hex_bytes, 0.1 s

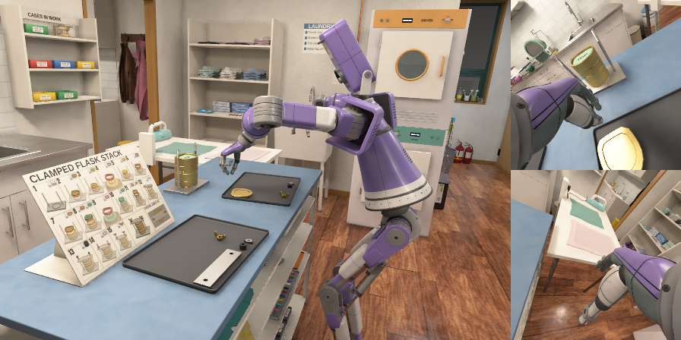R 281 368 2076, -2 100 -1, -68 -1 73, 96, tips 15 -9 124, 24 103 125, 6 103 125, -10 40 66. L -87 433 1465, 0 100 0, 99 0 -14, 6, tips 15 -41 125, 24 -67 125, 6 -57 125, -10 -40 66. Base. Camera 536, 1 28 96, 100 -4 0

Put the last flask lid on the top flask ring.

8008008008008008000008008008008008008008008008008008008007FB811806800800800FA180183780180081A8008007DA800800800800800800800
